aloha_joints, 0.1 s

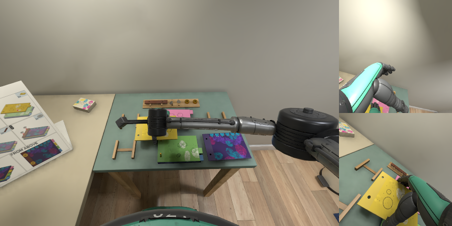R joints 62 20 -90 104 21 -81 88, 431 58 66, 3 4 -100, 100 4 3, 96, tips 15 -16 121, 22 110 121, 4 108 125, -12 109 120, -28 102 103. L joints 73 38 -29 122 62 -91 107, 465 59 529, 24 -82 -51, -92 -35 14, 96, tips 15 12 123, 21 -106 124, 4 -106 125, -13 -107 122, -28 -104 102. Torso joints 333. Base. Head 0 48. Camera 98 0 565, 64 0 -77, 0 -100 0
[1.271, 0.666, -0.501, 2.121, 1.078, -1.581, 1.866, 1.00, 0.015, 0.012, 0.123, 0.021, -0.106, 0.124, 0.004, -0.106, 0.125, -0.013, -0.107, 0.122, -0.028, -0.104, 0.102, 1.086, 0.345, -1.579, 1.815, 0.365, -1.418, 1.539, 1.00, 0.015, -0.016, 0.121, 0.022, 0.110, 0.121, 0.004, 0.108, 0.125, -0.012, 0.109, 0.120, -0.028, 0.102, 0.103, 0.333, 0.000, 0.000, 0.000, -0.002, 0.834]

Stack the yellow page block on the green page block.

[1.273, 0.666, -0.501, 2.121, 1.078, -1.583, 1.867, 1.00, 0.015, 0.012, 0.123, 0.021, -0.106, 0.124, 0.004, -0.106, 0.125, -0.013, -0.107, 0.122, -0.028, -0.104, 0.102, 1.069, 0.522, -1.599, 2.008, 0.342, -1.430, 1.560, 0.99, 0.013, -0.004, 0.124, 0.021, 0.103, 0.124, 0.005, 0.099, 0.126, -0.012, 0.106, 0.121, -0.028, 0.102, 0.104, 0.333, 0.000, 0.000, 0.000, -0.005, 0.833]
